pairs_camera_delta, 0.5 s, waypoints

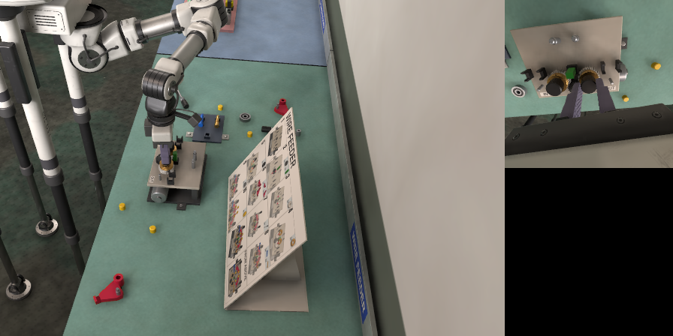R -230 -34 1322, -5 72 69, 9 69 -72, 24. Base. Camera 1016, 7 -72 -69

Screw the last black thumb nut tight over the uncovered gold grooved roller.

position x=-1 y=+0 z=+0 rotation rx=-3.4 ry=+45.8 rz=+44.5 grip=-6 | base forward=+0 left=+0 turn_left=+0.0
